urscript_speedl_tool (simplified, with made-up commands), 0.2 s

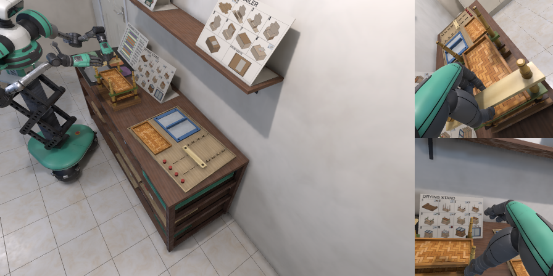R -611 799 1298, 18 77 62, 88 -41 25, 96, tips 15 -12 123, 21 106 124, 4 106 125, -13 107 122, -28 104 102. L -642 958 1603, -3 100 -3, -61 0 79, 19, tips 14 -23 124, 14 -69 126, 6 -45 63, -10 -43 56, -22 -42 51. Base. Camera 1191, 9 72 69, 99 -12 0

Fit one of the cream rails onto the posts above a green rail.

right: speedl(in_tool([0.000, 0.000, 0.000, 0.00, 0.00, 0.00]), a=5)
right: rq_move(0)
right: set_thumb([0.000, 0.000, 0.000])
right: set_index([0.000, 0.000, 0.000])
right: set_middle([0.000, 0.000, 0.000])
right: set_ring([0.000, 0.000, 0.000])
right: set_little([0.000, 0.000, 0.000])
left: speedl(in_tool([-0.004, 0.000, 0.085, -0.01, 0.01, 0.00]), a=5)
left: rq_move(245)
left: set_thumb([0.000, 0.000, 0.000])
left: set_index([0.000, 0.000, 0.000])
left: set_middle([0.000, 0.000, 0.000])
left: set_ring([0.000, 0.000, 0.000])
left: set_little([0.000, 0.000, 0.000])
set_base([0.000, 0.000, 0.00])
